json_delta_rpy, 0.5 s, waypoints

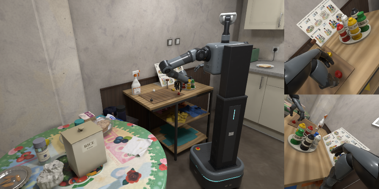R 706 -160 136, 7 28 -96, 26 92 29, 96, tips 17 -13 122, 29 106 123, 6 107 125, -18 107 121. L 392 246 68, 1 0 -100, -100 -7 -1, 45, tips 17 -16 123, 26 -77 125, 6 -77 124, -13 -41 66. Base. Camera -1325 986 762, 91 -18 -37, -21 -98 -5

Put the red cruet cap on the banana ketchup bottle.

{"right": {"position": {"x": 0.7, "y": -0.4, "z": -0.7}, "grip": 0.99, "thumb": {"thumb_x": 0.1, "thumb_y": -0.1, "thumb_z": 0.6}, "index": {"index_x": 0.0, "index_y": 0.1, "index_z": 0.0}, "middle": {"middle_x": 0.0, "middle_y": 0.2, "middle_z": 0.0}, "ring": {"ring_x": -0.5, "ring_y": -0.1, "ring_z": 0.0}}, "left": {"position": {"x": 0.2, "y": 1.1, "z": -14.8}, "rotation": {"roll": 0.5, "pitch": 0.0, "yaw": -0.1}, "thumb": {"thumb_x": 0.0, "thumb_y": 0.1, "thumb_z": 0.0}, "index": {"index_x": 0.1, "index_y": 0.2, "index_z": 0.0}, "middle": {"middle_x": 0.0, "middle_y": 0.4, "middle_z": -0.1}, "ring": {"ring_x": -0.2, "ring_y": 0.0, "ring_z": 0.1}}, "base": {"forward": 0.1, "left": 0.0, "turn_left": 0.0}}
